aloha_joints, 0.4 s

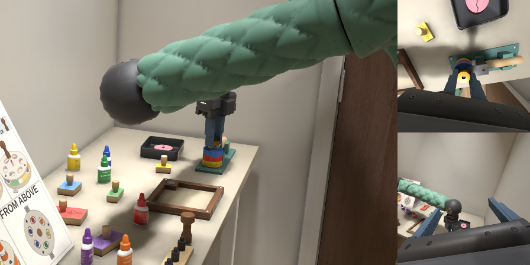R joints 11 23 -2 136 63 -57 142, 656 -157 407, 65 76 -7, 72 -59 36, 110. L joints 61 27 -79 96 -116 90 76, 747 9 76, 0 0 -100, 17 -99 0, 26. Torso joints 843. Base. Camera -376 1158 580, 69 -67 -29, -68 -73 7
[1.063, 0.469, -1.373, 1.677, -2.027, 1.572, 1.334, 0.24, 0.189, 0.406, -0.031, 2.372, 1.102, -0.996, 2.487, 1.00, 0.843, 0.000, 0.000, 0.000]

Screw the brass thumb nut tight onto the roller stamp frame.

[1.144, 0.481, -1.484, 1.681, -1.967, 1.499, 0.471, 0.00, 0.190, 0.406, -0.031, 2.372, 1.102, -0.996, 2.487, 1.00, 0.842, 0.000, 0.000, 0.000]
